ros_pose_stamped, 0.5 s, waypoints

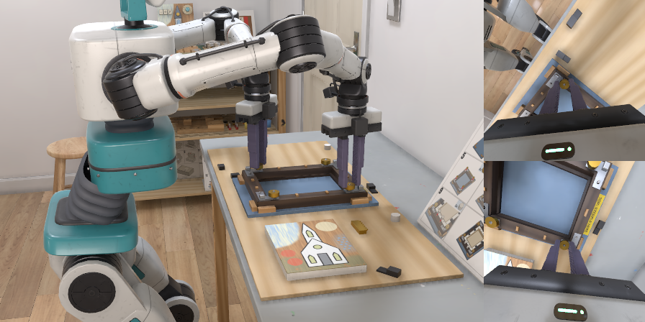R 528 -136 849, 0 0 -100, 99 12 0, 24. L 357 57 848, 0 0 -100, 71 71 0, 24. Base. Camera 18 -1316 1350, 20 92 -33, 98 -22 -3
right_pose: {position: {x: 0.5280, y: -0.1356, z: 0.8486}, orientation: {x: 0.663, y: 0.748, z: 0.001, w: 0.001}}
right_gripper: {position: 0.0235}
left_pose: {position: {x: 0.3566, y: 0.0573, z: 0.8477}, orientation: {x: 0.384, y: 0.923, z: -0.001, w: 0.000}}
left_gripper: {position: 0.0240}
base: {forward: 0.0000, left: 0.0000, turn_left: 0.000}

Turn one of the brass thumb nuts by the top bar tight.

right_pose: {position: {x: 0.5282, y: -0.1356, z: 0.8496}, orientation: {x: 0.838, y: 0.546, z: 0.001, w: 0.001}}
right_gripper: {position: 0.0385}
left_pose: {position: {x: 0.3566, y: 0.0573, z: 0.8486}, orientation: {x: 0.614, y: 0.789, z: -0.001, w: 0.000}}
left_gripper: {position: 0.0390}
base: {forward: -0.0002, left: 0.0000, turn_left: 0.000}
